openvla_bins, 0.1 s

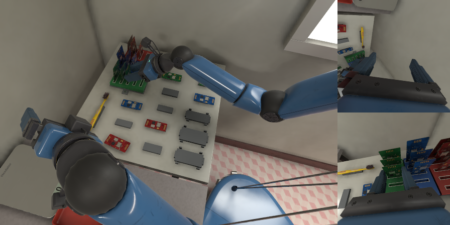R -143 -149 789, -83 12 55, 24 -81 54, 43. L -233 25 428, -63 -29 72, -63 -34 -69, 94. Base. Camera 653, 6 -54 -84

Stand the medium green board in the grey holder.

128 128 128 128 128 128 157 128 128 128 128 128 128 254 128 128 128
